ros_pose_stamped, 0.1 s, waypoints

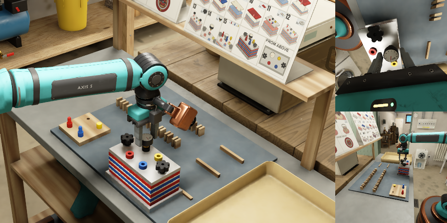R 579 -158 163, 0 0 -100, 100 -2 0, 48. Base. Camera -331 -1087 1146, 60 56 -56, 71 -71 5
pose: {position: {x: 0.5793, y: -0.1582, z: 0.1625}, orientation: {x: -0.715, y: -0.699, z: 0.000, w: 0.002}}
gripper: {position: 0.0482}
base: {forward: 0.0000, left: 0.0000, turn_left: 0.000}

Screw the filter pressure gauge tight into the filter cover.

pose: {position: {x: 0.5789, y: -0.1583, z: 0.1622}, orientation: {x: -0.570, y: -0.822, z: -0.002, w: 0.001}}
base: {forward: -0.0004, left: -0.0001, turn_left: 0.000}
